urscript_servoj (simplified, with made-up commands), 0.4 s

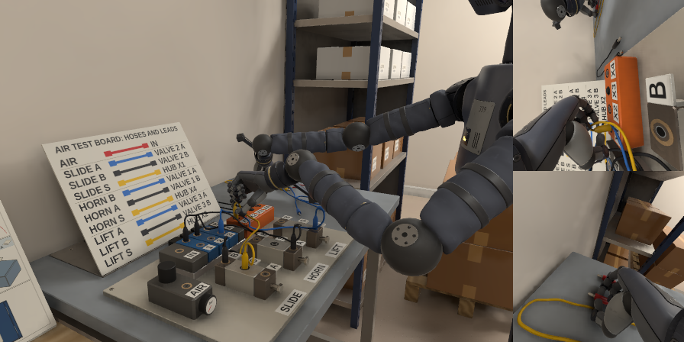R joints 63 19 -45 33 5 -87 126, 712 -430 837, 35 -13 -93, -35 -94 0, 0, tips 18 38 106, 18 59 108, 7 45 63, -10 43 56, -22 42 51. L joints 47 20 -52 92 13 -57 -17, 679 68 910, 66 33 -67, -50 86 -8, 11, tips 17 -28 107, 18 -65 107, 7 -44 71, -10 -40 64, -21 -39 58. Torso joints 676. Base. Camera 448 938 1251, 18 -95 -25, -98 -19 0
right: servoj([1.1031, 0.3282, -0.7936, 0.5810, 0.0923, -1.5158, 2.2033])
right: rq_move(255)
right: set_thumb([0.018, 0.038, 0.106])
right: set_index([0.018, 0.059, 0.108])
right: set_middle([0.007, 0.045, 0.063])
right: set_ring([-0.010, 0.043, 0.056])
right: set_little([-0.022, 0.042, 0.051])
left: servoj([0.8119, 0.3549, -0.9024, 1.6039, 0.2221, -0.9869, -0.3043])
left: rq_move(225)
left: set_thumb([0.017, -0.028, 0.107])
left: set_index([0.018, -0.065, 0.107])
left: set_middle([0.007, -0.044, 0.071])
left: set_ring([-0.010, -0.040, 0.064])
left: set_little([-0.021, -0.039, 0.058])
set_torso([0.676])
set_base([0.000, 0.000, 0.0000])

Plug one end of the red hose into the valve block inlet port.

right: servoj([1.0913, 0.3642, -0.7910, 0.6700, 0.1025, -1.5487, 2.1582])
right: set_thumb([0.020, 0.057, 0.093])
right: set_index([0.022, 0.039, 0.095])
right: set_middle([0.007, 0.044, 0.063])
right: set_ring([-0.010, 0.043, 0.055])
right: set_little([-0.021, 0.041, 0.051])
left: servoj([0.8225, 0.3552, -0.8946, 1.6010, 0.2822, -1.0137, -0.3127])
left: rq_move(224)
left: set_thumb([0.017, -0.029, 0.106])
left: set_index([0.017, -0.066, 0.108])
left: set_middle([0.005, -0.044, 0.078])
left: set_ring([-0.010, -0.040, 0.066])
left: set_little([-0.021, -0.039, 0.060])
set_base([0.000, 0.000, -0.0001])
